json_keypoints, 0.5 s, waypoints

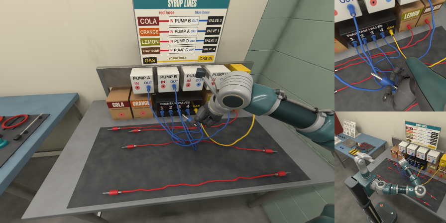R 452 -141 214, 0 59 -81, 67 -60 -44, 4, tips 19 33 107, 19 59 109, 7 45 63, -10 43 56, -22 41 51. Base. Head -6 41. Camera 135 -12 567, 75 -8 -66, -10 -99 0
{"arm": {"points": [452.9, -211.2, 311.4, 444.3, -133.7, 219.4, 460.5, -148.2, 208.8], "thumb": [18.5, 32.8, 107.0], "index": [18.6, 59.4, 108.5], "middle": [6.7, 44.7, 63.2], "ring": [-9.9, 43.2, 55.6], "little": [-21.7, 41.4, 51.1]}, "base": [0.0, 0.0, 0.000], "head": [-0.104, 0.716]}

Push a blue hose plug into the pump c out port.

{"arm": {"points": [506.0, -296.0, 322.3, 526.8, -215.0, 235.8, 530.2, -230.8, 224.0], "thumb": [20.6, 56.0, 91.5], "index": [23.2, 36.2, 91.3], "middle": [6.7, 44.5, 63.6], "ring": [-10.0, 43.5, 55.3], "little": [-21.3, 41.4, 51.1]}, "head": [-0.104, 0.717]}
